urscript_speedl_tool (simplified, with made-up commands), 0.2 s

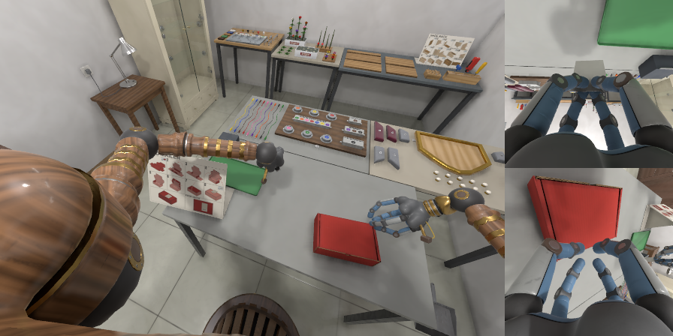R 515 773 355, -63 77 9, -36 -40 84, 29, tips 0 -24 179, 24 0 179, 0 25 179, -25 0 179. L 99 726 666, 18 78 60, -84 44 -32, 8, tips 0 20 178, 16 2 177, 3 -7 180, -6 4 180. Base. Camera 932, 0 77 64, 100 0 0

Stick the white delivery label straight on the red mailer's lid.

right: speedl(in_tool([0.000, 0.000, 0.000, 0.00, 0.00, 0.00]), a=5)
right: rq_move(217)
right: set_thumb([0.000, 0.000, 0.000])
right: set_index([0.000, 0.000, 0.000])
right: set_middle([0.000, 0.000, 0.000])
right: set_ring([0.000, 0.000, 0.000])
left: speedl(in_tool([0.207, -0.075, -0.068, 0.06, -0.09, -0.03]), a=5)
left: rq_move(255)
left: set_thumb([0.000, 0.000, 0.000])
left: set_index([0.000, 0.000, 0.000])
left: set_middle([0.000, 0.000, 0.000])
left: set_ring([0.000, 0.000, 0.000])
set_base([0.000, 0.000, 0.00])
